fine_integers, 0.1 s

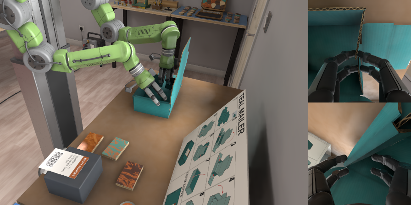R 514 -54 65, 66 5 -75, -48 80 -36, 53, tips 18 -34 134, 18 35 134, -18 34 133, -18 -35 134. L 480 143 42, 4 -1 -100, -1 100 -1, 0, tips 18 -1 141, 18 -14 144, -18 -7 135, -18 8 135. Base. Camera 708 -793 593, -23 78 -58, 94 33 6
51414,-5435,6502,-7936,23029,-2310,5310,1846,-3437,13389,1842,3473,13422,-1842,3438,13348,-1842,-3461,13377,48000,14331,4194,-102,31038,-92,0,1834,-55,14149,1842,-1401,14432,-1842,-666,13461,-1842,763,13483,0,0,0

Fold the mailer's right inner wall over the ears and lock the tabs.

50961,-6125,5645,-12373,22792,-3231,5051,1846,-3428,13391,1842,3173,13422,-1842,3446,13337,-1842,-3462,13386,47941,14323,3839,-50,31095,-71,0,1869,-1406,13239,1842,213,13793,-1842,366,12963,-1842,-353,12955,1,-5,-2
